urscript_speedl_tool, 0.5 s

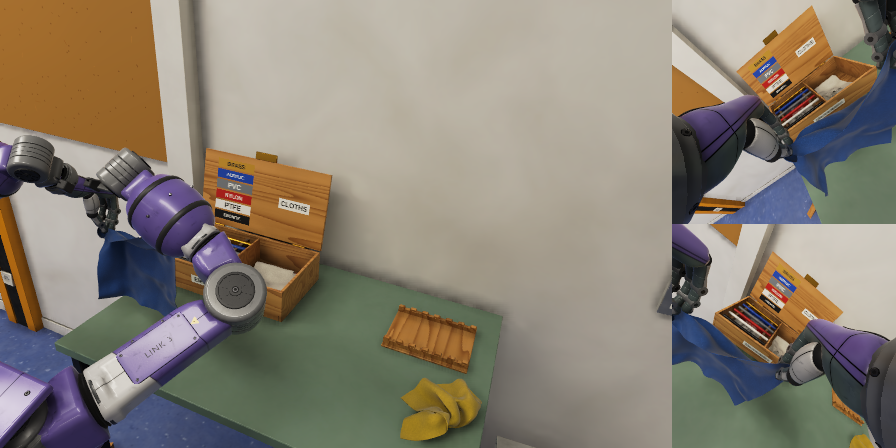R -314 496 858, 2 100 7, 31 -7 95, 0, tips 15 41 125, 21 51 126, 4 47 125, -12 47 121. L -483 516 931, 3 100 6, -47 7 -88, 0, tips 15 -40 125, 21 -53 125, 4 -51 127, -12 -47 122. Base. Camera 787, 3 46 89, 100 -6 0

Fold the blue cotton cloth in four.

speedl(in_tool([0.000, 0.000, 0.000, 0.00, 0.00, 0.00]), a=5) # right
rq_move(255) # right
set_thumb([0.000, 0.000, 0.000]) # right
set_index([0.000, 0.000, 0.000]) # right
set_middle([0.000, 0.000, 0.000]) # right
set_ring([0.000, 0.000, 0.000]) # right
speedl(in_tool([0.000, 0.000, 0.000, 0.00, 0.00, 0.00]), a=5) # left
rq_move(255) # left
set_thumb([0.000, 0.000, 0.000]) # left
set_index([0.000, 0.000, 0.000]) # left
set_middle([0.000, 0.000, 0.000]) # left
set_ring([0.000, 0.000, 0.000]) # left
set_base([0.009, 0.139, 0.003])
